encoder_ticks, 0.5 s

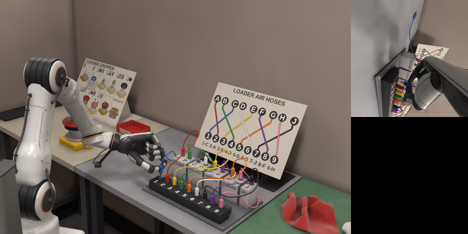R joints 3 16 128 -116 74 45, 512 -281 93, -33 -86 -39, 93 -36 -1, 0, tips 25 52 154, 26 79 156, 9 65 86, -15 62 77, -32 61 71. Torso joints 467. Base. Camera -938 -658 890, 91 21 -36, 23 -97 2
2081,2229,3501,726,2889,2560,0,25,52,154,26,79,156,9,65,86,-15,62,77,-32,61,71,467,0,0,2048

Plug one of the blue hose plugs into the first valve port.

2082,2237,3499,722,2889,2567,0,27,64,148,28,68,150,9,64,88,-15,62,79,-31,60,72,467,0,0,2048
